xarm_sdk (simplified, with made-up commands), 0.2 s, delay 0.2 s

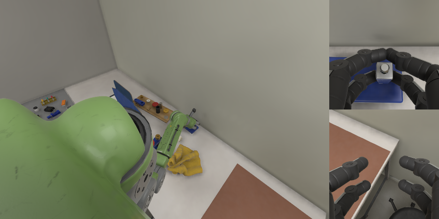R 493 -422 1121, 58 39 -71, 56 -83 0, 40, tips 18 -28 146, 18 28 147, -18 28 147, -18 -28 147. L 608 382 923, 70 4 -71, 5 -100 0, 0, tips 18 7 142, 18 -3 141, -18 -13 146, -18 13 146. Base. Head 51 45. Camera 85 63 1639, 44 55 -71, 78 -63 0
right.set_servo_cartesian([492.8, -422.2, 1121.2, 179.8, -44.5, 34.5])
right.set_gripper_position(268)
right.move_thumb(18.4, -28.0, 146.4)
right.move_index(18.4, 27.8, 146.5)
right.move_middle(-18.4, 27.8, 146.5)
right.move_ring(-18.4, -27.7, 146.5)
left.set_servo_cartesian([608.4, 382.0, 922.7, 179.9, -44.7, 3.0])
left.set_gripper_position(0)
left.move_thumb(18.4, 7.0, 142.4)
left.move_index(18.4, -3.1, 141.4)
left.move_middle(-18.4, -13.4, 146.1)
left.move_ring(-18.4, 13.4, 146.2)
base.move(0.0, 0.0, 0.0)
head.move(50.8, 45.2)

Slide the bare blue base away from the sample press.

right.set_servo_cartesian([492.7, -421.3, 1121.5, 179.8, -44.5, 34.5])
right.set_gripper_position(270)
right.move_thumb(18.4, -28.2, 147.1)
right.move_index(18.4, 28.0, 146.0)
right.move_middle(-18.4, 28.0, 146.0)
right.move_ring(-18.4, -28.1, 145.9)
left.set_servo_cartesian([600.1, 353.4, 922.2, 180.1, -44.7, 0.6])
left.set_gripper_position(86)
left.move_thumb(18.4, 15.5, 144.6)
left.move_index(18.4, -13.6, 144.7)
left.move_middle(-18.4, -9.7, 144.5)
left.move_ring(-18.4, 8.7, 144.2)
base.move(0.0, 0.1, 0.0)
